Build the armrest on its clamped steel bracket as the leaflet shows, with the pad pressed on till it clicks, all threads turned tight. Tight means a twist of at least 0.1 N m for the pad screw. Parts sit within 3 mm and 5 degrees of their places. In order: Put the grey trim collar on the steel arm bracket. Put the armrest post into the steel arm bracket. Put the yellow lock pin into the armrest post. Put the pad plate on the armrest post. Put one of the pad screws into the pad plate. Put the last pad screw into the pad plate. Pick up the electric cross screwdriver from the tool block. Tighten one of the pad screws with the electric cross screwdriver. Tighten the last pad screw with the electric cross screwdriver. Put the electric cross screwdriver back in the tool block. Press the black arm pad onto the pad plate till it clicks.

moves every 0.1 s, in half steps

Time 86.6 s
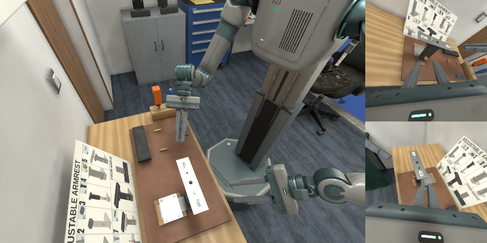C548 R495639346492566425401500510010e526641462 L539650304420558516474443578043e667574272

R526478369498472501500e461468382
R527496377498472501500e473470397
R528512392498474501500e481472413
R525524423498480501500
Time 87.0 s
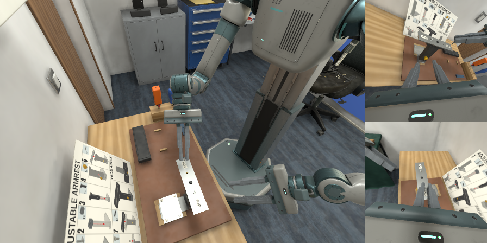C548 R500637325504566425400500494010e521637444 L539650304420558516474443578043e667574272

R516528451498488501500
R510522479
R504514494
hold
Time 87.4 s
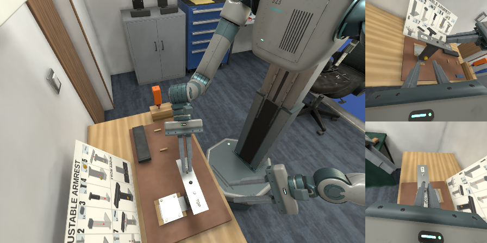C548 R502641318508566425401499489010e521636441 L539650304420558516474443578043e667574272

hold
hold
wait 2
R501498502499500498500
R501500502
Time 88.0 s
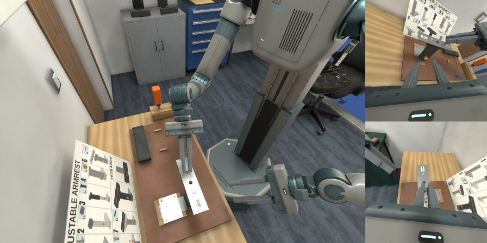C548 R502642318508566425401500489010e521636441 L539650304420558516474443578043e667574272

R501504502499500496500
R501506502
R501508502
R499510503499500498500
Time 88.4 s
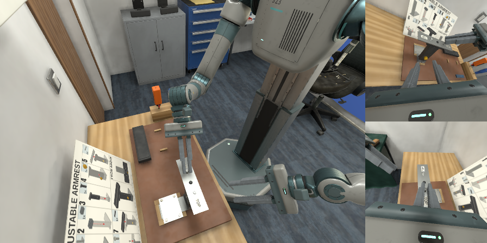C548 R502643318509565425401501489010e521636441 L539650304420558516474443578043e667574272

R499512503
R499512503
R501510504
R501508504
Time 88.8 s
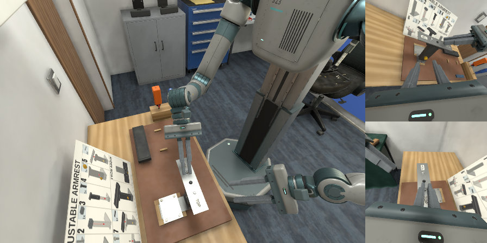C548 R502645318510565425401502489010e522636442 L539650304420558516474443578043e667574272

hold
hold
hold
hold
R501500502500500500516
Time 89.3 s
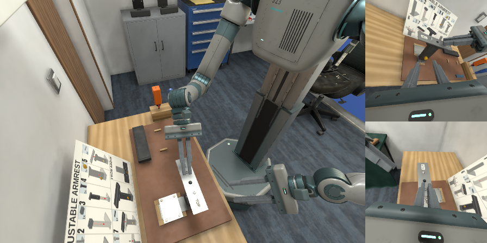C548 R502646318509565424401501489010e522637442 L539650304420558516474443578043e667574272

hold
hold
hold
R501496504
R501488504
